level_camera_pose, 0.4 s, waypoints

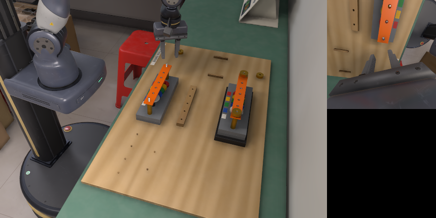R 25 604 906, 0 100 -1, -99 -1 -17, 39. Base. Camera 1521, 0 70 72, 100 0 0
R506651476500600499401499483039 B500500500

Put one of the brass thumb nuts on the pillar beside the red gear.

R517665511500600499421499439039
